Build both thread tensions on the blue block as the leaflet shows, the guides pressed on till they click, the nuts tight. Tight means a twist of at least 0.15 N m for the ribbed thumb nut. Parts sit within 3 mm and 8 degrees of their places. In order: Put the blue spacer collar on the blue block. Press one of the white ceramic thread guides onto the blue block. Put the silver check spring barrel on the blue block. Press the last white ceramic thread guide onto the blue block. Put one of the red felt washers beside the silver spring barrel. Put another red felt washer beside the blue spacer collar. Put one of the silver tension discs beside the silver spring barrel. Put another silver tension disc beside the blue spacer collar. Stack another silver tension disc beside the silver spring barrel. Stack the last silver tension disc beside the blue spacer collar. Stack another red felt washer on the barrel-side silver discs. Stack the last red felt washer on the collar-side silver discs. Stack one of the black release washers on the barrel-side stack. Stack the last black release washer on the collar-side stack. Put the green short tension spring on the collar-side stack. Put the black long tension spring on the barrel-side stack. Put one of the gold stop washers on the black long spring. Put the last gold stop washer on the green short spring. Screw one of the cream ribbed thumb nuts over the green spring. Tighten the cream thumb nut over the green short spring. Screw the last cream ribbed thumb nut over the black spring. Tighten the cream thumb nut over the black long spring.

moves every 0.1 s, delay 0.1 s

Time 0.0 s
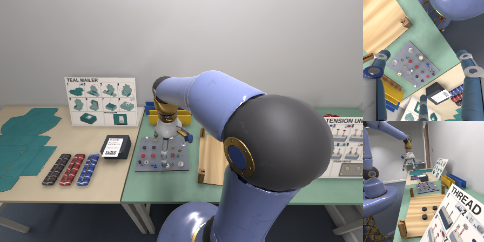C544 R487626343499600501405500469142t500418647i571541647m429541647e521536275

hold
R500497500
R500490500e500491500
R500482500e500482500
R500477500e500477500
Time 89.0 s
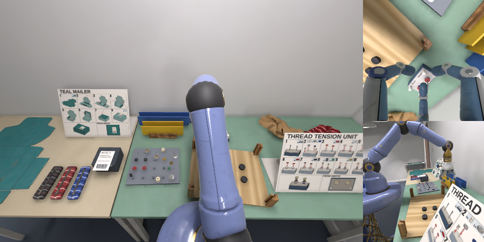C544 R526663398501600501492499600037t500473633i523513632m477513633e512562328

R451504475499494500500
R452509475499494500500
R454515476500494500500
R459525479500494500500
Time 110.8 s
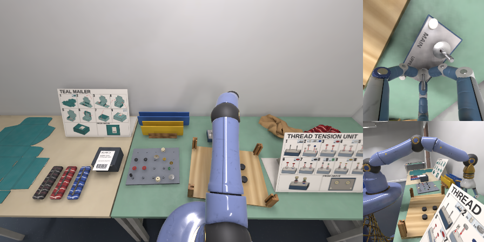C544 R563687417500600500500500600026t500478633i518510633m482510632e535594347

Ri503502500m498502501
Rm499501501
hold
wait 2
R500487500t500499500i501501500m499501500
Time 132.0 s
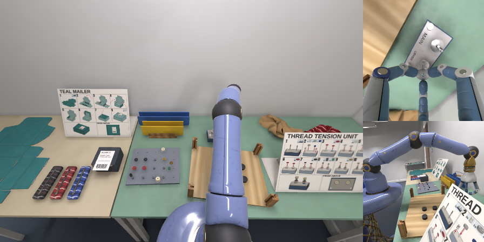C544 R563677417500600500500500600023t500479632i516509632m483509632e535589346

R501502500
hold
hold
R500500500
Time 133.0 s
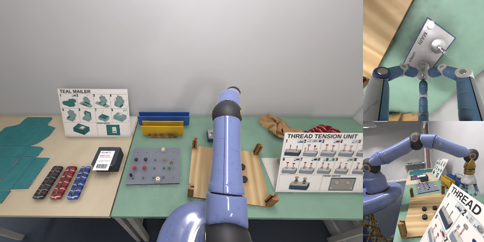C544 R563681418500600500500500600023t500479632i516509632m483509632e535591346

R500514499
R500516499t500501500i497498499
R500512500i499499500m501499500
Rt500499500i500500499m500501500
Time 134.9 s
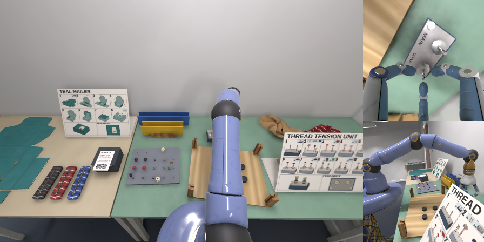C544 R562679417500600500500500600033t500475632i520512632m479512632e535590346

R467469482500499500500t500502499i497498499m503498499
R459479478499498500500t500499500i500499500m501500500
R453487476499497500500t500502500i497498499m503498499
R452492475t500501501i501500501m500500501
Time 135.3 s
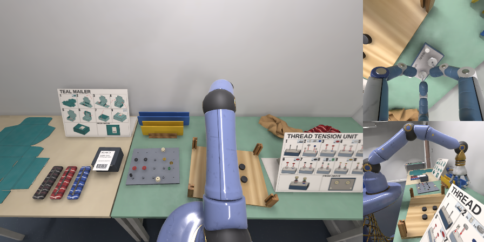C544 R547668410500600501498499600029t500476632i519511632m481511632e525575340

R452494474499498500500t500501500i498499500m501499500
R452497475499497500500i501501501m499501501
R451499476499497500500
R451501475499498500500
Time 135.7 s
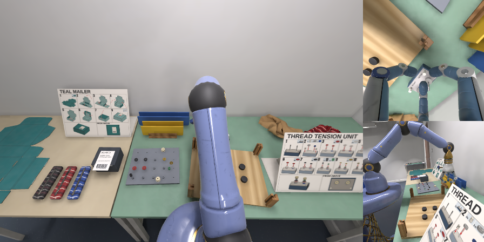C544 R527666399500600500494500600028t500478632i518510632m481511632e514564331

R451502475499498500500
R452503475500497500500e476490482
R452504475500497500500t500500501
R452505475499498500500
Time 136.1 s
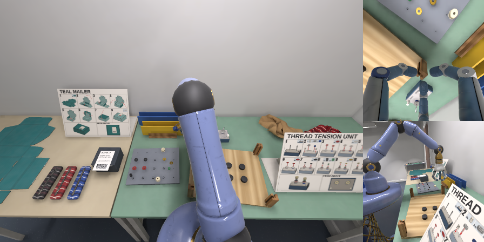C544 R507667389500600501491499600029t500478632i519511632m481511632e505559323

R453506475499498500500
R453507476500497501500
R452508476500497501500
R452509476
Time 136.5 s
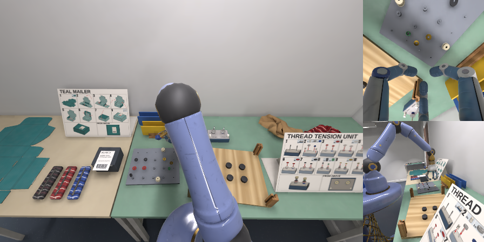C544 R486670379500600501487499599029t500478633i519511632m481511632e496557316

R453511475499498500500
R453512476500497500500
R454514476500497500500
R455517477500497500500
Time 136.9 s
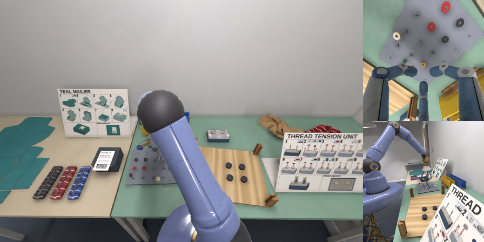C544 R466675368501600500484500599029t500478633i519511632m481511632e487558311

R459519480
R466520482500498501500
R477519488500498501500
R487516494500498501500
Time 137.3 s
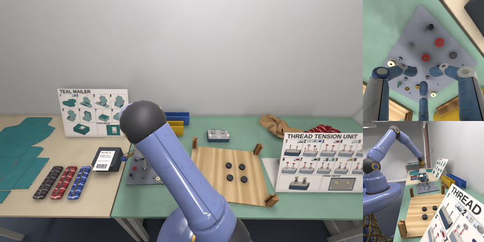C544 R452682361501600500481500598029t500478633i519511633m481511632e478563309

R495510497
hold
hold
R500500500
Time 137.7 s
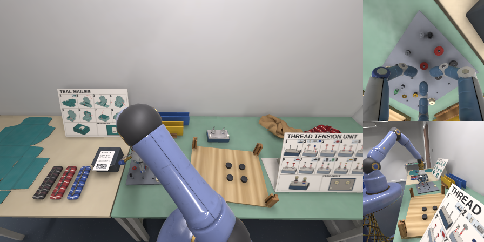C544 R448686359500600500479500598029t500478633i519511633m481511632e475565310

hold
hold
R500509500
R499518500
R499519500
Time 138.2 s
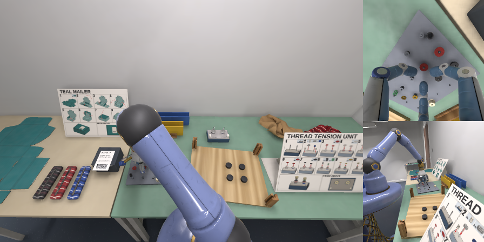C544 R448689359500600500479500598029t500478633i519511633m481511632e475566311

R500514500
R501510500
R500507500
hold
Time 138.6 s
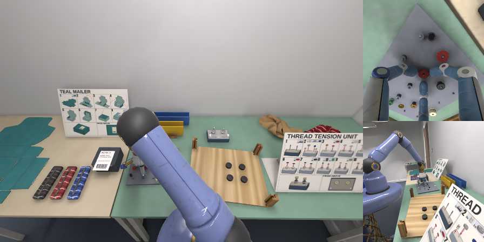C544 R448695359500600500479500598029t500478633i519511633m481511632e473570313

hold
R500500500t500503500i498499500m502499500
Rt500505500i496498500m504497500
Rt500505500
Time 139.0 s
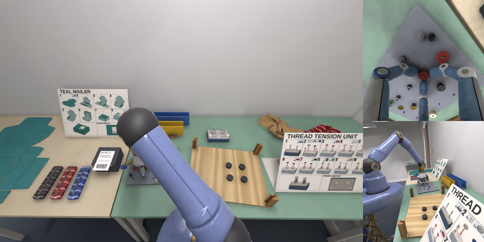C544 R448695359500600500479500598028t500478633i519511633m481511633e473571313

Rt500504500i496497500m504497500
Rt500504500i496497500m504498500
Rt500504500i496497500m504498500
Rt500500499i498499499m502499499
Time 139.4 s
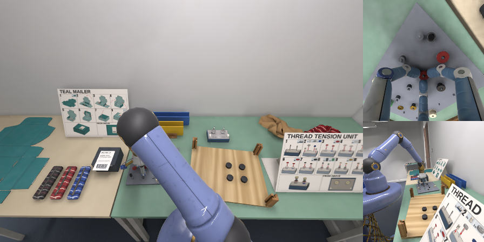C544 R448695359500600500479500598017t500484633i514508633m485508633e473571313

Rt500502497i496498496m504498496
hold
Rm504498497
hold
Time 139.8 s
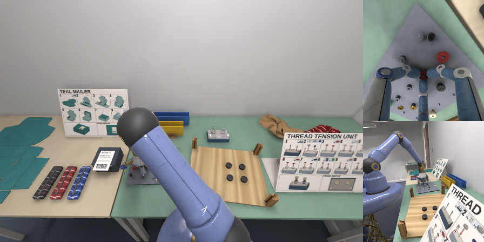C544 R448696359500600500479500598016t500484632i514508632m486507632e473571313

hold
R500496500
R500491500
R502485500
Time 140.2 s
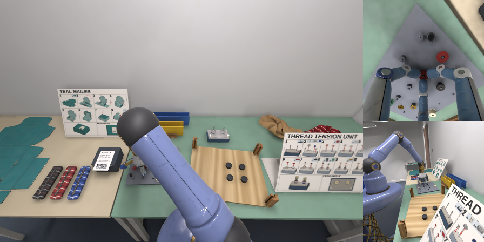C544 R448695359500600500479500598016t500484632i514508632m486507632e473570313

R505480503e504489492
R515475509
R527474516
R538475522
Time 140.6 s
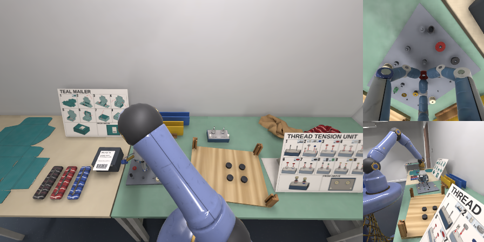C544 R450687360500600500479500598016t500484632i514508632m486507632e476566311

R542478525
R544481526
R545484527
R546485527
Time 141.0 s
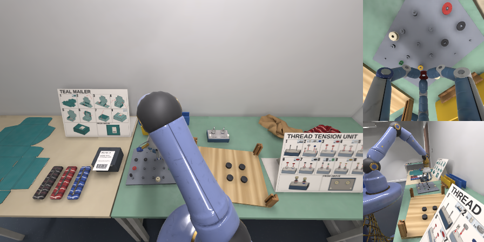C544 R470677372500600500479500598016t500484632i514508632m486507632e486560314

R546486527
R546487527
R547489527
R547490528
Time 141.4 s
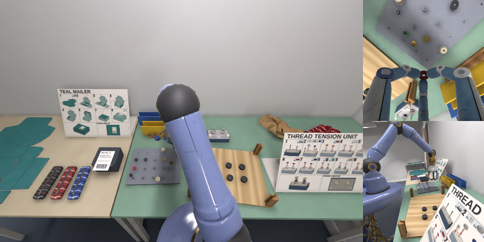C544 R489671383500600500479500598016t500484632i514508632m486507632e496559319

R547491528
R547492527
R547493527500500500500
R547493528
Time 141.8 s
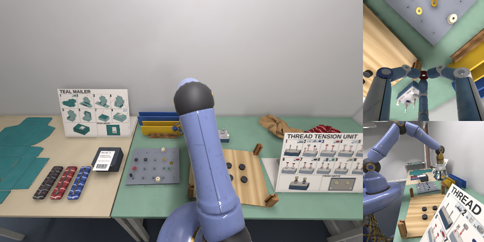C544 R509667395500600500479500598016t500484632i514508632m486508632e505561325

R547494528
R547495528
R547497528e520521519
R546500528
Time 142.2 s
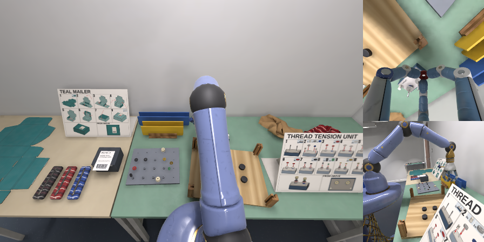C544 R529665406500600500479500598016t500484632i514508632m486508632e515567333

R544502526
R536504521
R526507515
R513510508
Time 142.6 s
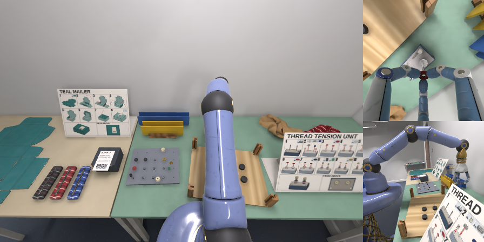C544 R544666415500600499479501598016t500484632i514508632m486508632e525578341

R505510503
R500506500
R499502500
hold
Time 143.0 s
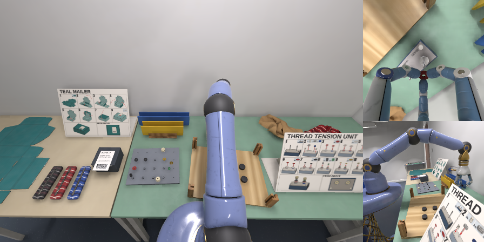C544 R548669418500600500479500598016t500484632i514508632m486508632e527582343

R500500500
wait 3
R498508498
R497516496
R498515498
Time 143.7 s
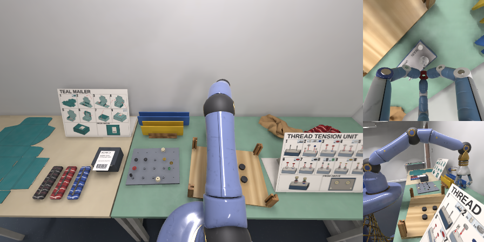C544 R548670418500600500479500598016t500484632i514508632m486508632e527582343

R500509500
R502506501
R502505501
R501503501
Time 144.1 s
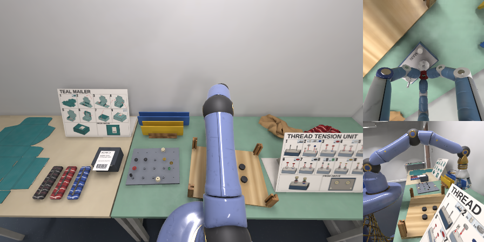C544 R547675417500600500479500598016t500484632i514508632m486508632e527584344

R500502500
hold
hold
R500507500
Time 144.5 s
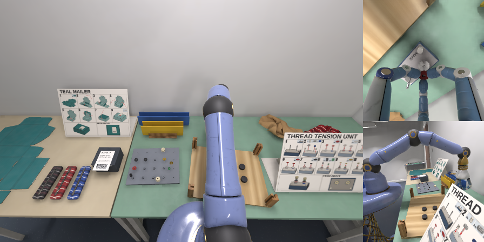C544 R548676417500600500479500598016t500484632i514508632m486508632e527584344

R500513499
R500518499t500502500i497497498m503498499
R500517499t500501500
R499514499
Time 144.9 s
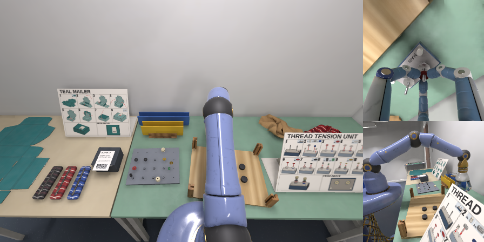C544 R548681417500600500479500598016t500485632i514508632m486508632e527586345

R499510499i497497499
R499505499i499499500m501499500
Rt500499500i501500500m499500500
Rt500498500i501501500m499501500
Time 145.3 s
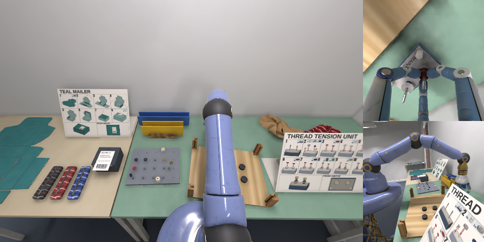C544 R548685417500600500479500598016t500485632i514508632m486508632e527588346

Rt500497500i502501499m498501499
Rt500497500i503502500m498501499
Rt500497500m498501500
Rt500497501i502501501m498502501
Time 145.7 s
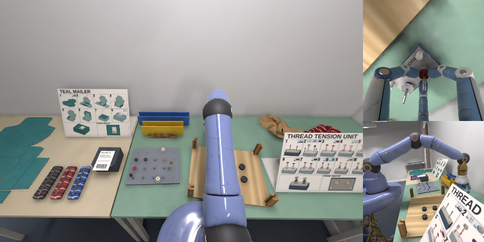C544 R548685417500600500479500598021t500481632i516510632m484509632e527588346

Ri502501501
hold
hold
R500486500t500498500i502501500m498501500
R498473499
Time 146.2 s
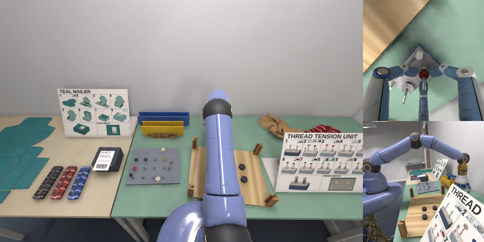C544 R548685417500600500479500598026t500479633i518511632m482510632e527588346

R487465493t500499500
R473465486
R460471479499505500500
R454480475499510500500
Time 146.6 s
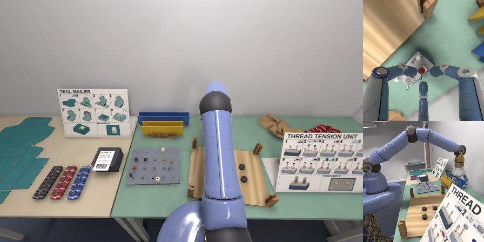C544 R542672414500600501479499598029t500478633i520511632m480511632e523578341

R450489474499512500500
R449493473500512500500
R449495473500512500500
R450497473499512500500e469486479
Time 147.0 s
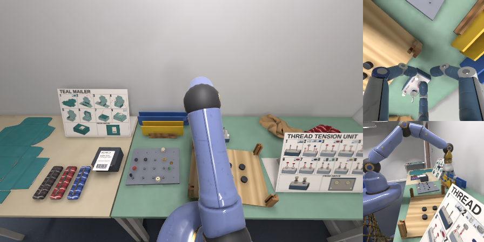C544 R519666402500600501497499600030t500478633i520512632m480511632e512567332

R449500474499512500500
R449502474499512500500
R450503473500512500500
R450505473500512500500
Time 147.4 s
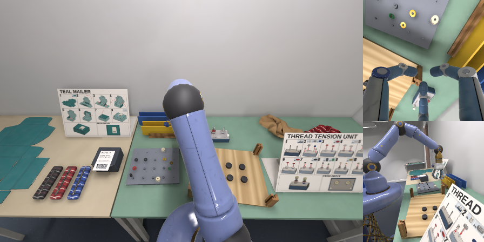C544 R498667391500600500515500599030t500478633i520512632m480511632e499561323

R449507474500512500500
R450508474499512500500
R450510474499512500500
R451511474500511500500
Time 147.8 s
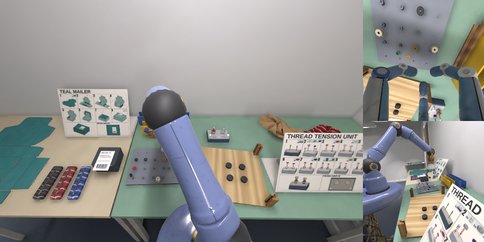C544 R479669381500600500530500595030t500478633i520512632m480511632e489560316

R451513474500511500500
R451514474500512501500
R451516475500512501500
R453518475501512500500
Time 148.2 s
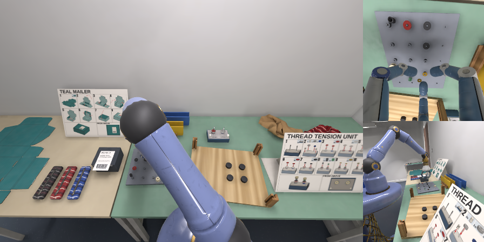C544 R455675369500600500548500588030t500478633i520512632m480511632e478563309

R456520477501512500500
R461520479500511501500
R472518485500509501500
R483515491500507500500
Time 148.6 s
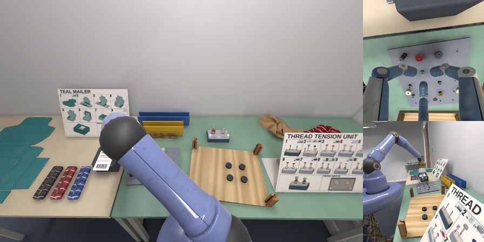C544 R438684360500600500562500579030t500478633i520512632m480511632e467569304

R492508496500505500500
R498503499
hold
hold
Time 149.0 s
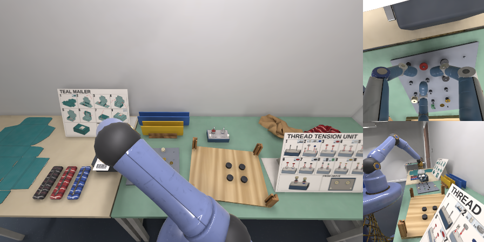C544 R435687358501600500566500575030t500478633i520512632m480511632e464573303

hold
R500508500e496505499
R501516499
R501518500
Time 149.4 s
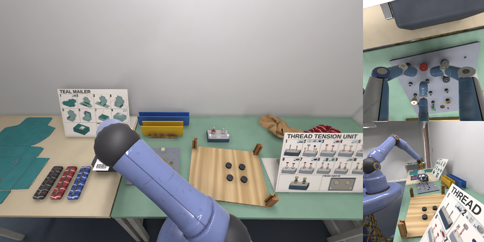C544 R435689358500600500566500575030t500478633i520512632m480511632e463574303

R501514500
R500510500
R500507499
R500503500
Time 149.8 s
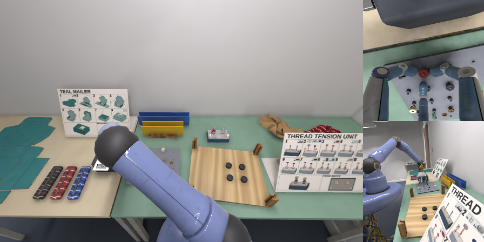C544 R435695358501600499566500575030t500478633i520512632m480511632e462577305

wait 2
Rt500503500i498499500m502499500
Rt500506500i496498500m504498500
Ri496498500m504498500
Rt500504500i496497500m504498500
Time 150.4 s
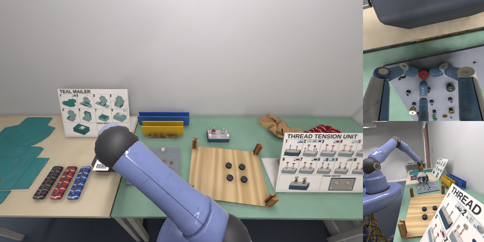C544 R435695358500600500566500575025t500481633i518511632m482511632e461578305

Rt500503500i496497500m504497500
Rt500503500i496497500m504497500
Rt500499500i500501500m504497500
Ri501500499m502499500
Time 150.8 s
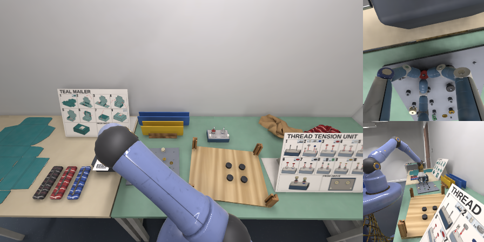C544 R435695358500600500566500575016t500484633i515508633m487508633e461578305

Rt500502498i496498498m503499498
Rt500504498i494497497m504498497
Ri495498498m502499498
Ri496497498m503499498
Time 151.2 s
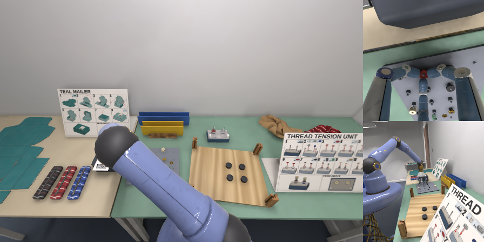C544 R435695358500600500566500575016t500484633i515509633m487507633e461578305

hold
hold
R500496500
R500491500
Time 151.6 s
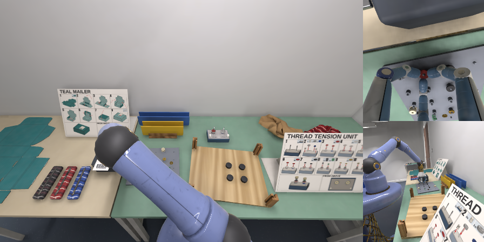C544 R435695358500600500566500575016t500484633i514509633m487507633e461578305

R502485501
R505480504i495497497
R515476512m504498497
R527474521
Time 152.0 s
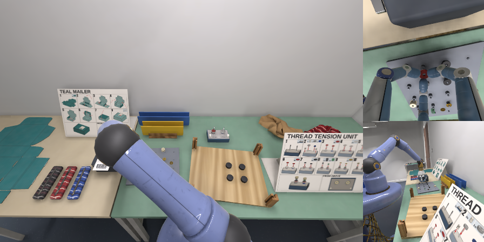C544 R436690359500600500566500575016t500484633i514509633m487507633e463574304

R537476527
R542480529
R545484529500499500500
R546485529
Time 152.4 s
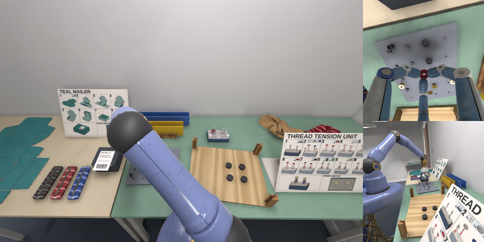C544 R450680369500600500566500575016t500484633i514509633m487507633e471568308

R546486528
R546487527i494496496
R547489526
R549490526
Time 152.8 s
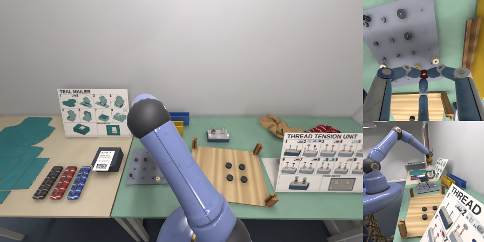C544 R469674381500600500565500576016t500484633i514509633m487507633e481565315

R549491526e519502517
R549491525e519504517
R549492523
R550493523500499500500
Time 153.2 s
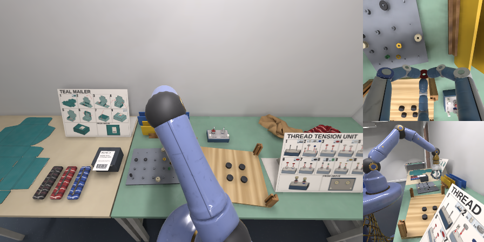C544 R490670392500600500565500576016t500484633i514509633m487507633e490565322

R551494523
R551494522
R552494521
R552495520
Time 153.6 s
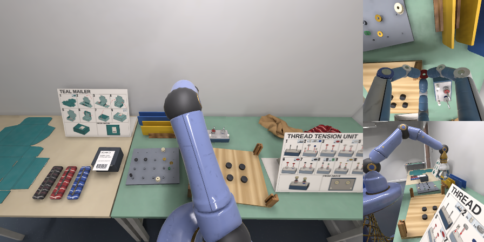C544 R511667401500600500565500576016t500484633i514509633m487507633e500568330

R552496519500500500500
R552498518
R553499517
R553500516
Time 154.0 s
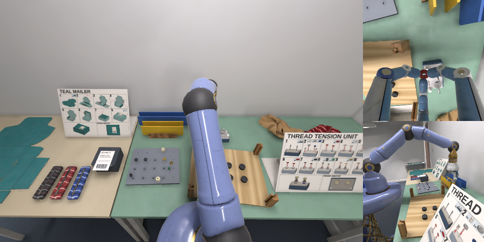C544 R533665409500600499565501576016t500484633i514509633m487507633e512573337

R552501515
R550503513
R541506510
R529509506501499500500
